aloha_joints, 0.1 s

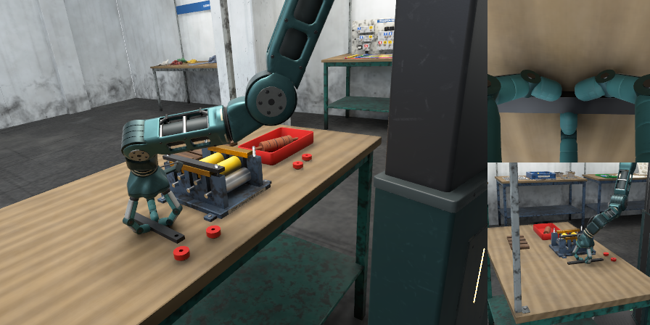R joints -52 17 67 -39 -71 -103, 387 288 -2, 0 0 -100, -96 28 0, 23, tips 0 -17 133, 14 8 134, -23 13 136. Torso joints 823. Base. Camera -323 510 411, 77 -53 -36, -59 -80 -9
[-0.909, 0.295, 1.168, -0.679, -1.245, -1.798, 0.15, 0.000, -0.017, 0.133, 0.014, 0.008, 0.134, -0.023, 0.013, 0.136, 0.823, 0.000, 0.000, 0.000]

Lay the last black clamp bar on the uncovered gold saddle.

[-0.912, 0.299, 1.157, -0.683, -1.242, -1.792, 0.06, 0.000, -0.012, 0.130, 0.002, 0.001, 0.124, -0.003, 0.001, 0.123, 0.823, 0.000, 0.000, 0.000]
